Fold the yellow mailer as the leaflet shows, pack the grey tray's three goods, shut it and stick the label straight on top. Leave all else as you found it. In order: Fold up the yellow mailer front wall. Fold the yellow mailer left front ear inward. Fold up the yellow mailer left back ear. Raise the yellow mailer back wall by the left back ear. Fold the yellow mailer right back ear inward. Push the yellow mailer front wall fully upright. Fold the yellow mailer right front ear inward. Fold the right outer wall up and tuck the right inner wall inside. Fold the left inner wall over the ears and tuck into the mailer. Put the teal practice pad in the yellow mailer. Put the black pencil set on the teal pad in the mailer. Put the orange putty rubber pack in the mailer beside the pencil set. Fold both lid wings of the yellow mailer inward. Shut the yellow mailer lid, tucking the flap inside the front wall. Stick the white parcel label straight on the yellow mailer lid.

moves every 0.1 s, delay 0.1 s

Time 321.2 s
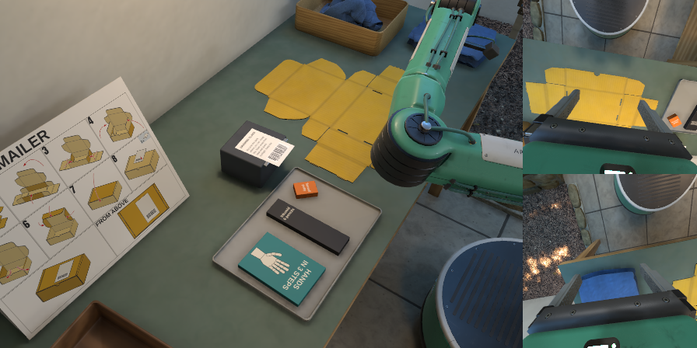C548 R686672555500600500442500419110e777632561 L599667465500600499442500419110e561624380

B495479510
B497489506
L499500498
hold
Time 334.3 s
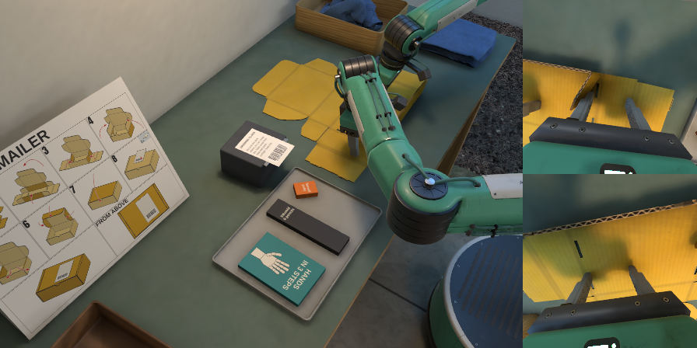C548 R582702507489599507445500416070e668626547 L568701463521598501445512417060e568645371

L523501507499500499500
L514500503
hold
hold
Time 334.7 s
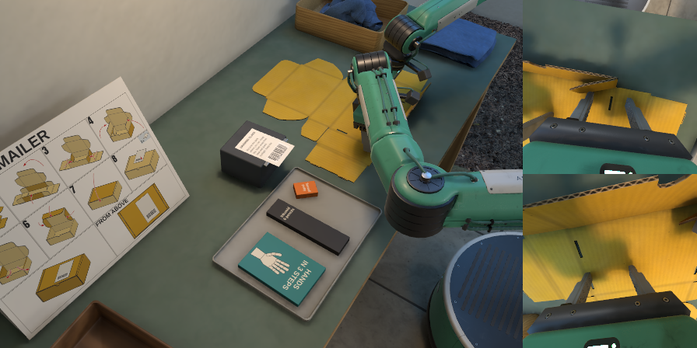C548 R582702507489599508445500416070e667626547 L574701464522598500445512417060e568645373

hold
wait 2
L500501501
L500501502
hold
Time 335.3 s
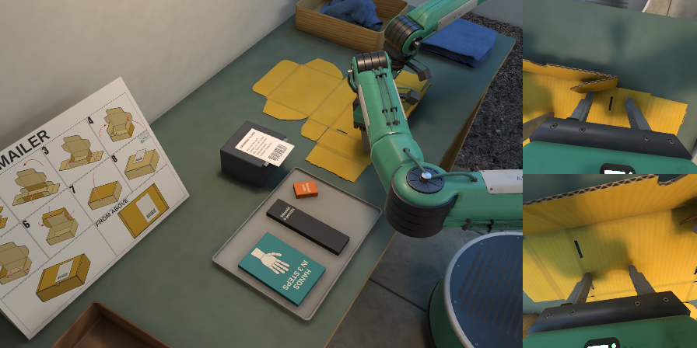C548 R582702507489599508445500416070e668626547 L574701465522598500445512417060e568645373

hold
hold
L499490501
L498479502
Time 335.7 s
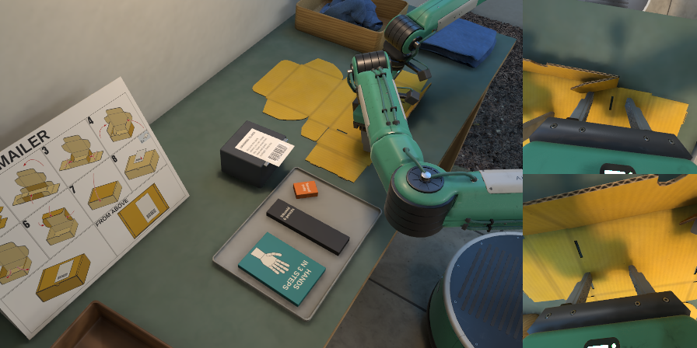C548 R582702507489599508445500416070e668626547 L574700465522598500445512417060e568645373

L496468503
L493463504500500501500e499482505
L478469507501500503500e500481508
L462480510502499505500
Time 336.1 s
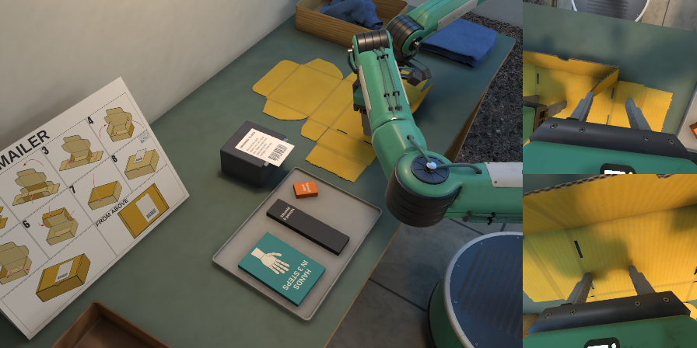C548 R582702507489599508445500416070e667626547 L571687466521598500445512417060e568640374

L451492513502499506500
L446498514502499507495
L446503514503499508500
L448508513503499508500e501500520
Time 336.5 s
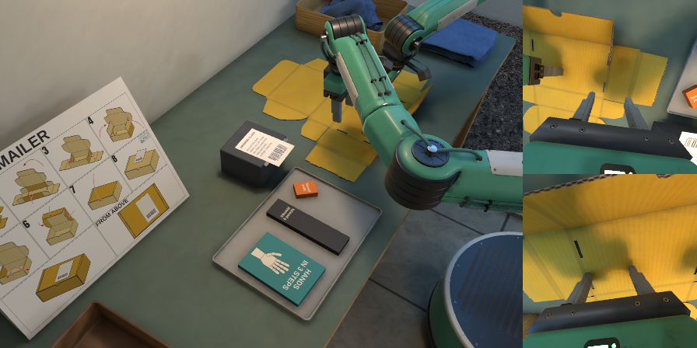C548 R582702507489599508445500416070e667626547 L550684471512599504446510417055e568636380

L461519509502499506500e501505515
L475530506501499504500e500513511
L487537503e501516505
L496536502
